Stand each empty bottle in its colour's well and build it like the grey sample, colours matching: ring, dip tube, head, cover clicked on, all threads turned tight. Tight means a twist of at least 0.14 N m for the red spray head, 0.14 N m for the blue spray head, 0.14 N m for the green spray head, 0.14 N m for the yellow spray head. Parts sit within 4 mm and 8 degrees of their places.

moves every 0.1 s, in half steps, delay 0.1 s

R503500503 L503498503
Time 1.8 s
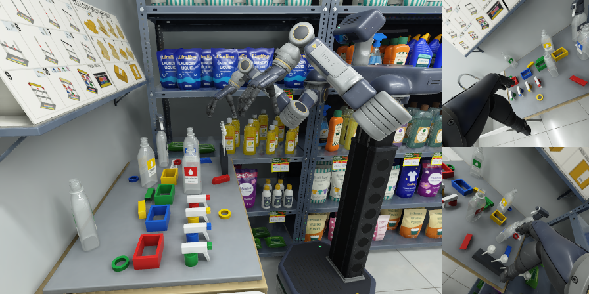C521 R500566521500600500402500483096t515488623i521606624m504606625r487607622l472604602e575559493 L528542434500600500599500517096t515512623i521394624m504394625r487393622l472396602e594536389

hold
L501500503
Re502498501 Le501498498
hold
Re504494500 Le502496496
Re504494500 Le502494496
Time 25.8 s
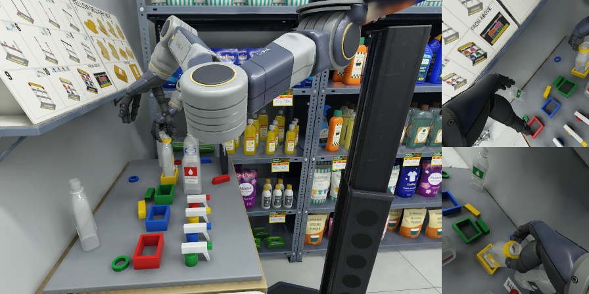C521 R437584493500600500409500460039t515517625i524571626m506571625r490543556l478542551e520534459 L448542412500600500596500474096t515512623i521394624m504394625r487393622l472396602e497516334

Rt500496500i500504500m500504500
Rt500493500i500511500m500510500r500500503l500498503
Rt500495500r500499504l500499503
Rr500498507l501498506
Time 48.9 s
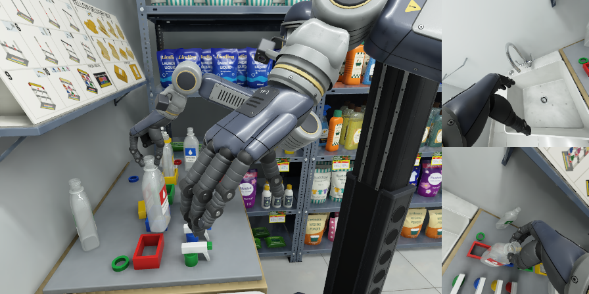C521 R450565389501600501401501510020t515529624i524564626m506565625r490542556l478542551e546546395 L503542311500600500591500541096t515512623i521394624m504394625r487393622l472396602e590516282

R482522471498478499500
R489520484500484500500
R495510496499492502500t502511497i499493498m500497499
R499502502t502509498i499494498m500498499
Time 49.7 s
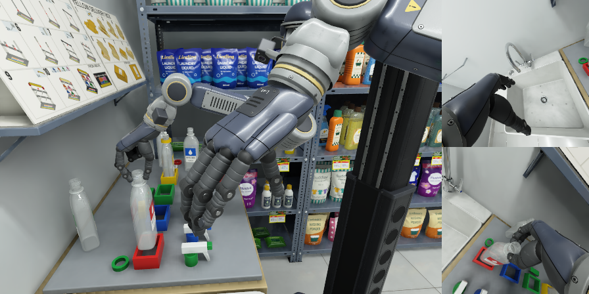C521 R446570382501600500400501492021t515529625i523564626m506565625r490542556l478542551e544545395 L503542311500600500591500541096t515512623i521394624m504394625r487393622l472396602e590516282

R502514505
R501518503
R501524503498500499500
R503530503
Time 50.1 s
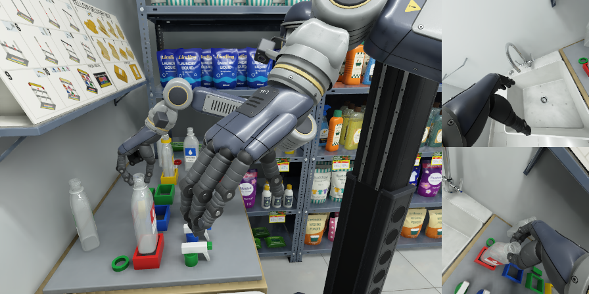C521 R446574382501600498400501493021t515529625i523564626m506565625r490542556l478542551e545547396 L503542311500600500591500541096t515512623i521394624m504394625r487393622l472396602e590516282

R502532505
R501530503
R501524503
R501518503
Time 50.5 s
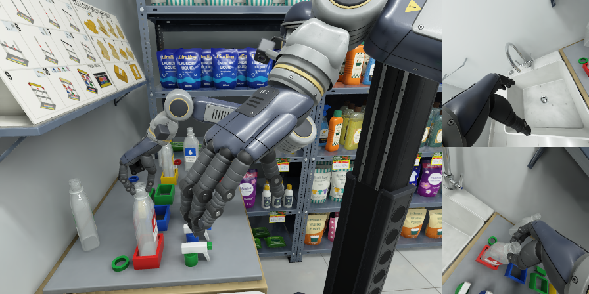C521 R446581382502600497400501493021t515529625i523564626m506565625r490542556l478542551e546549399 L503542311500600500591500541096t515512623i521394624m504394625r487393622l472396602e590516282

hold
R503502503
hold
hold
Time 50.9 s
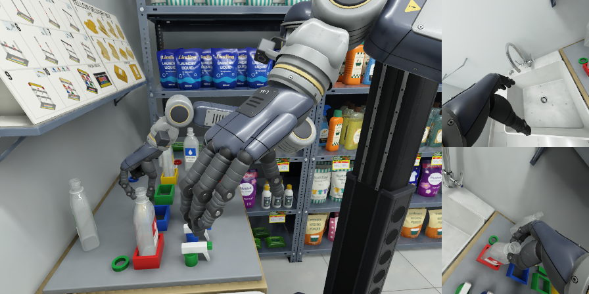C521 R446583382501600497400501493021t515529625i523564626m506565625r490542556l478542551e546550399 L503542311500600500591500541096t515512623i521394624m504394625r487393622l472396602e590516282

hold
hold
R500498504t500509498m501498500
R500496504
hold
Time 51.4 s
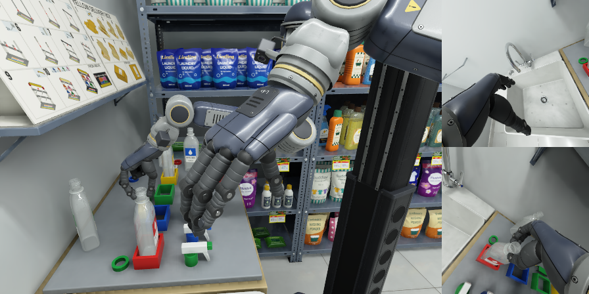C521 R446583382501600497400501493021t515529625i523564626m506565625r490542556l478542551e546550400 L503542311500600500591500541096t515512623i521394624m504394625r487393622l472396602e590516282

R501498503
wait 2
R501498503t501505499i500497499m500499499
R501496503t501500500i500500501m500499500
Rt500498500i500502500m500502500
Rt500497500i500503500m500503500
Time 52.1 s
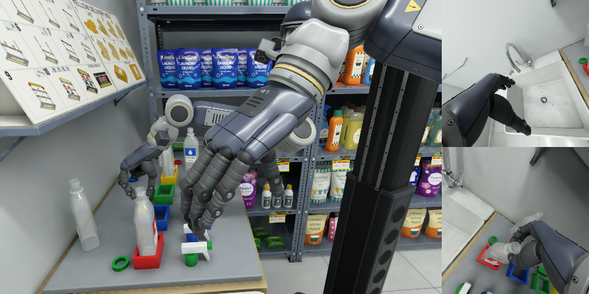C521 R446583382501600497400501493022t514528625i524565626m507566625r490542556l478542551e546550399 L503542311500600500591500541096t515512623i521394624m504394625r487393622l472396602e590516282

Rt500496500i500504499m500504500
Rt500493500i500507500m500508500r500499502l500499501
Rt500493500i500508500r500497503l501497503
Rt501495500r500498506l501498505
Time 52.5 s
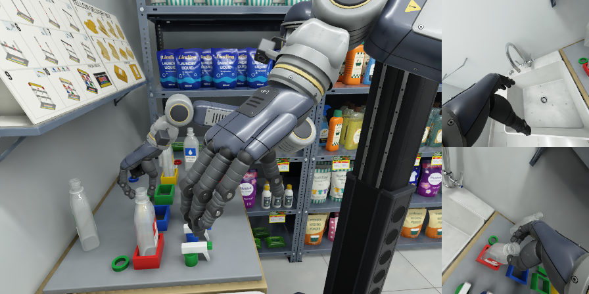C521 R446583382501600497400501493032t514523625i524569625m507570625r490542557l478541551e546550399 L503542311500600500591500541096t515512623i521394624m504394625r487393622l472396602e590516282

Rr500499504
R501496503t501502500i500497500m499497500r500500503l500500502
R503480503r500500502l500500502
R502460505r500500502e494482484
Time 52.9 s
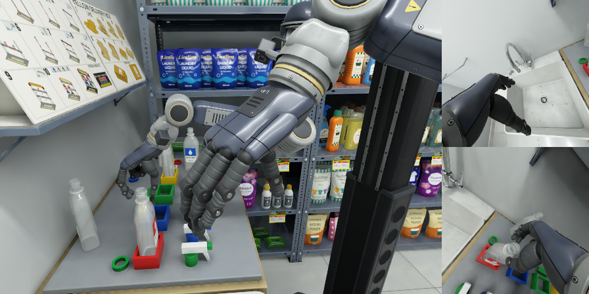C521 R446583382501600497400501493040t515519625i524574626m507574625r490540562l479539556e546550399 L503542311500600500591500541096t515512623i521394624m504394625r487393622l472396602e590516282

R499454513500492500500r500500502
R495460522501484498500r500500502l501500502
R491482535502476496500r500500502
R487504546501468494500l500500502
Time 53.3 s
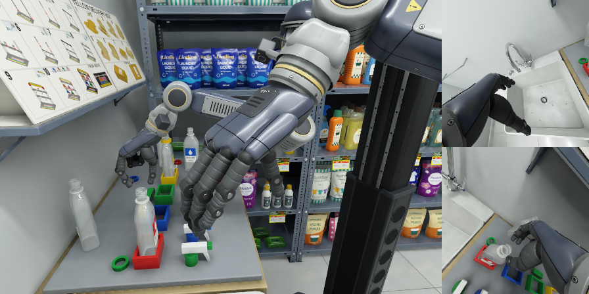C521 R445574384502600498401502487035t515521625i524572626m506572625r490540564l479539558e543547397 L503542310500600500591500541096t515512623i521394624m504394625r487393622l472396602e590516282

R487518555501466494500l500500501
R492520555502464494500
R499522552502464494500
R508524547502464494500
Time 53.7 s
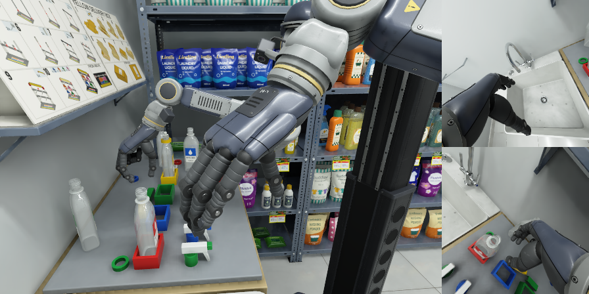C521 R443577395507600500407506463035t515521625i524572626m506572625r490540566l479539559e536548401 L503542311500600500591500541096t515512623i521394624m504394625r487393622l472396602e590516282

R517528542504466495500e482508521
R523532538504466495500e489510519
R529534534504464495500e495514522
R533536529504464495500e499516523
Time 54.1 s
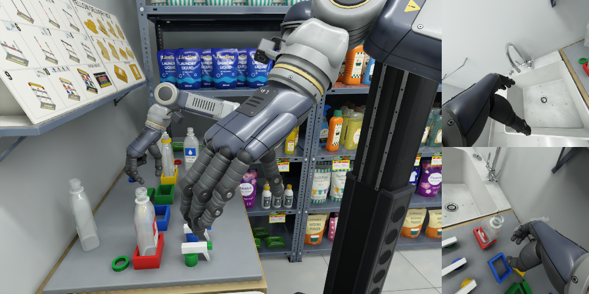C521 R446583404510599505421511440035t515521625i524572626m506572625r490540566l479539559e532550406 L503542311500600500591500541096t515512623i521394624m504394625r487393622l472396602e591516282

R535536526504466495500e504516521
R536536522506466496500
R538536518505464498500
R539536517505464498500
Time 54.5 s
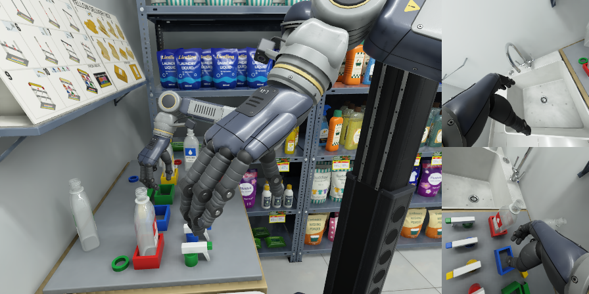C521 R453591409511599512440516422035t515521625i524572626m506572625r490540566l479539559e533554411 L503542311500600500591500541096t515512623i521394624m504394625r487393622l472396602e591516282

R539538517505466498500
R538538514505466498500
R538538512505464498500
R538540512505464498500
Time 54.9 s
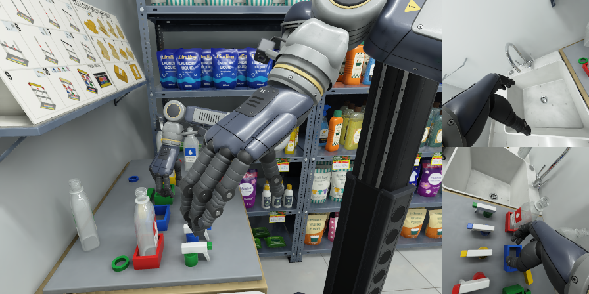C521 R461599413508598518463520409035t515521625i524572626m506572625r490540566l479539559e537559416 L503542311500600500591500541096t515512623i521394624m504394625r487393622l472396602e590516282

R538540512505466498500
R536538511505466498500
R533536510506470501500e517510512
R529534508504474500500
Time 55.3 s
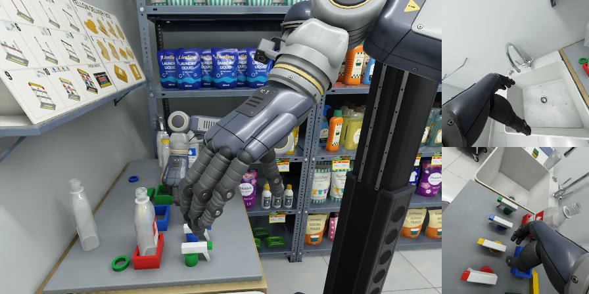C521 R469608415503597524489525404035t515521625i524572626m506572625r490540566l479539559e541562421 L503542311500600500591500541096t515512623i521394624m504394625r487393622l472396602e590516282

R522526505504478500500
R515520504502484501500
R507512503500492500500
R504504502500496500500
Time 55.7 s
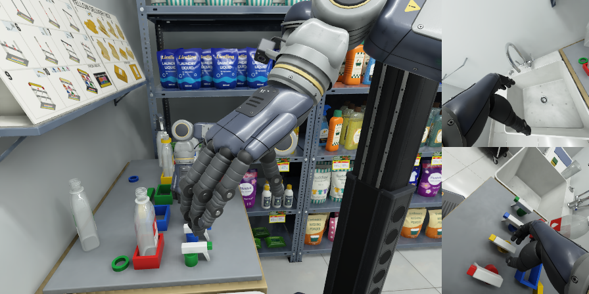C521 R473614416499596528505528404035t515521625i524572626m506572625r490540566l479539559e544564424 L503542311500600500591500541096t515512623i521394624m504394625r487393622l472396602e590516282

hold
hold
R501516503t500506500i500494500m500495500
R500532500
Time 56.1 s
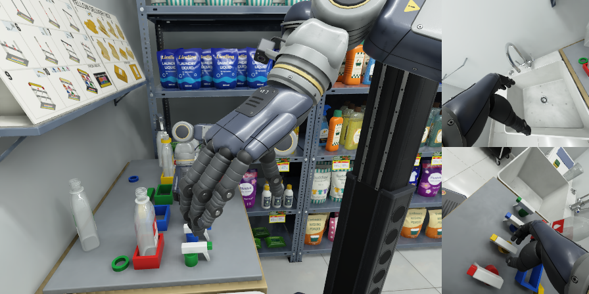C521 R473615416498596528507528404035t515521625i524572626m506572625r490540566l479539559e544564424 L503542311500600500591500541096t515512623i521394624m504394625r487393622l472396602e590516282

R502534501t500506500i500494500m500495500
R502524501t500506500i500494500m500495500
R501514503t500505500i500494500m500495500
R501508503t500505500i500494500m500495500
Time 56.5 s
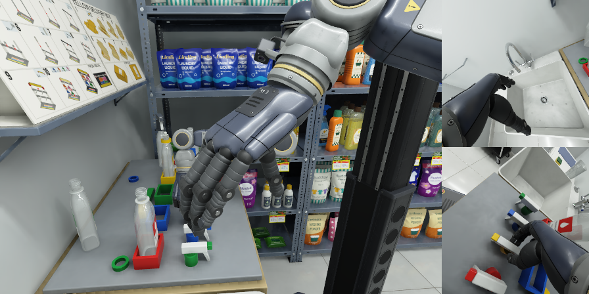C521 R473622416498596528506528404021t515528625i524564626m506565625r490540566l479539559e544564425 L503542311500600500591500541096t515512623i521394624m504394625r487393622l472396602e590516282

Rt500501500i500499500m500495500
Rt500504499i499497499m500499500
Rt500509497i499495498m500499498r500500499l500500499
Rt501513496i499493498m500497498r500500497l501500497
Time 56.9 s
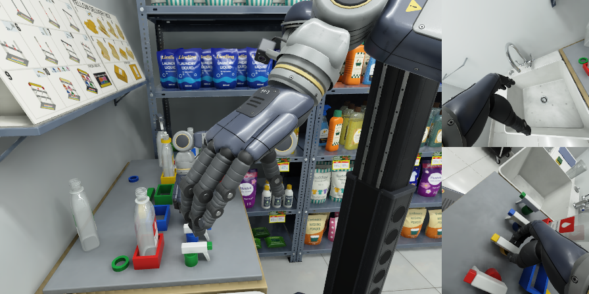C521 R473623416498596528506528404016t515530625i524561626m506562626r490540566l479539559e544564425 L503542311500600500591500541096t515512623i521394624m504394625r487393622l472396602e590516282

R501496503t501513496m500495498
R501478503i499492498r500500497l501501497
R500456504r500500497l501500497
R496436515502500501500l500500498
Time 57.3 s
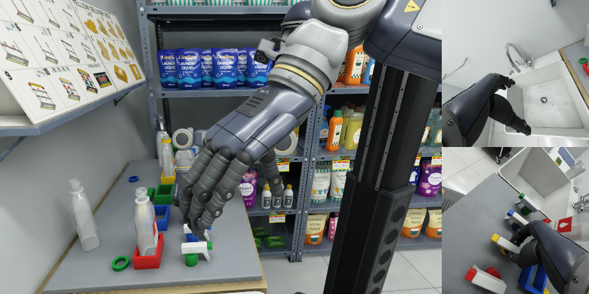C521 R473620416498596527507528404015t515532624i524561626m506562625r490540562l479540556e544564425 L503542311500600500591500541096t515512623i521394624m504394625r487393622l472396602e590516282

R488426532504500502500r500500497l500500498e475488483
R479426550504500500500
R470428564507500499500r500501497l500501498
R465432572507500499500
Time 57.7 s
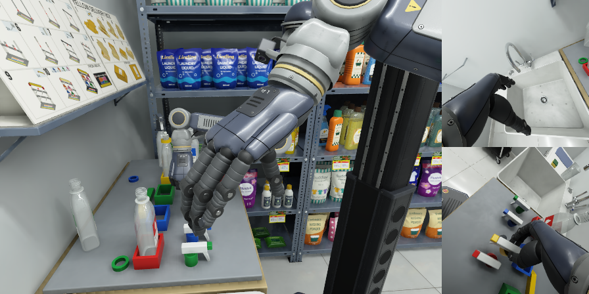C521 R470604424498595530506530405014t515532624i524561626m506562625r491540559l479540553e540562422 L503542311500600500591500541096t515512623i521394624m504394625r487393622l472396602e590516282

R465436576506500501500
R466438579506498501500t502511497r499501499l500501499
R466438579506498501500
R465440576506500501500
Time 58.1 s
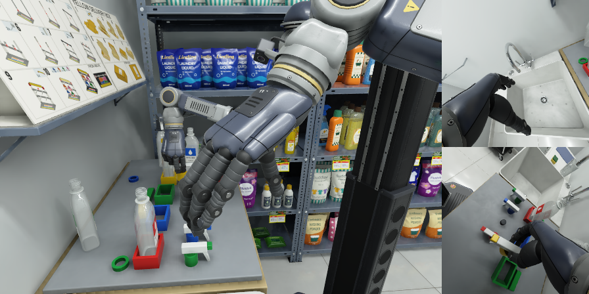C521 R461590441497594534507534406014t515532624i524561626m506562625r490541557l479541552e526557424 L503542311500600500591500541096t515512623i521394624m504394625r487393622l472396602e590516282

R464442578507500499500i498492497r500501499l500501499e431454514
R463442580507500499500e428440501
R462442577506500501500e430434505
R462444577508498501500e437438521
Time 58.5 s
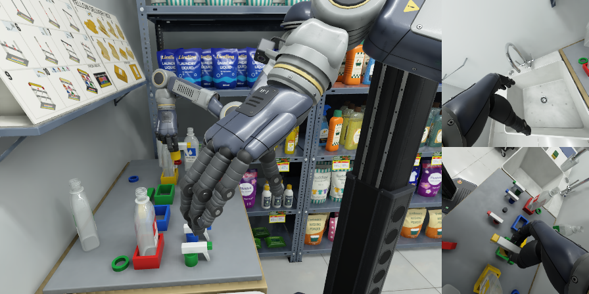C521 R453577458498592539507539408014t515532624i524561626m506562625r490542556l478542551e511547427 L503542311500600500591500541096t515512623i521394624m504394625r487393622l472396602e590516282

R463446580508498501500e444444539
R464448583506500501500e450448550
R463450580506500501500
R467458573506500501500
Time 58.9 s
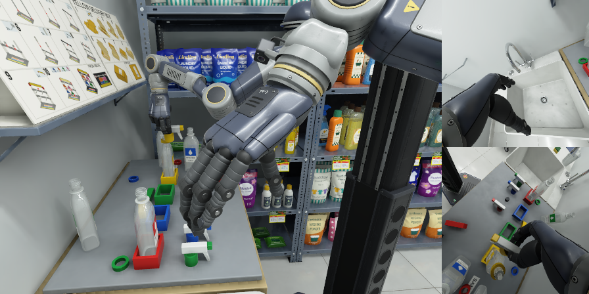C521 R445566476497590543507543410014t515532624i524561626m506562625r490542556l478542551e498535435 L503542311500600500591500541096t515512623i521394624m504394625r487393622l472396602e591516282

R472470564506500502500
R479488548504498502500
R487500531
R496502515502500501500
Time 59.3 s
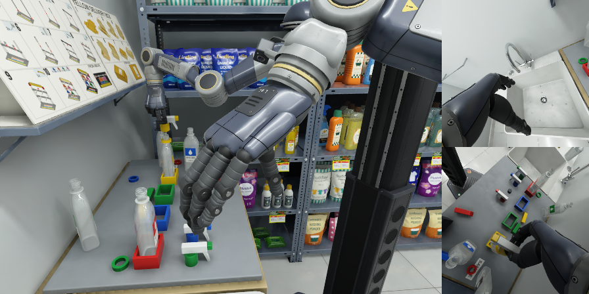C521 R438561489497589546508546412014t515532624i524561626m506562625r490542556l478542551e492526446 L503542311500600500591500541096t515512623i521394624m504394625r487393622l472396602e590516282

R500500504
hold
hold
hold
